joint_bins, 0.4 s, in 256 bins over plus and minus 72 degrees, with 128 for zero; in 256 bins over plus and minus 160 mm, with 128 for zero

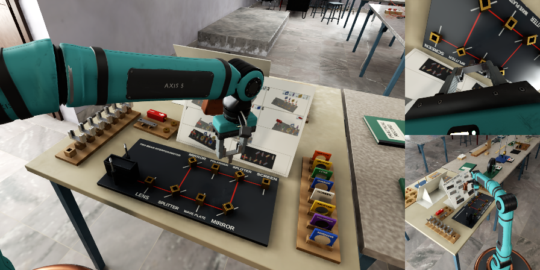R joints 20 6 97 0 77 -79, 676 -225 121, 0 0 -100, -86 51 0, 61. Base. Camera 200 -468 580, 64 47 -61, 61 -79 3

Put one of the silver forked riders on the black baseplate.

130 131 129 128 125 125 119 128 128 128
